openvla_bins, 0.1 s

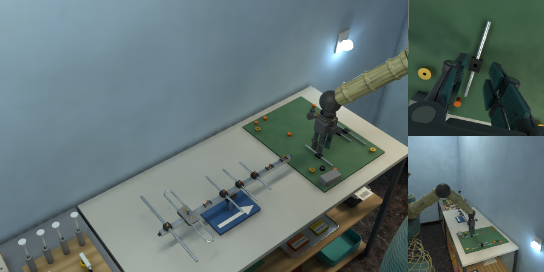R 489 39 1992, 0 74 67, 80 -40 45, 35. Base. Camera 2231, 0 -75 -67

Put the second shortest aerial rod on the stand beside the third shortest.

128 132 132 128 128 128 80 128 128 128
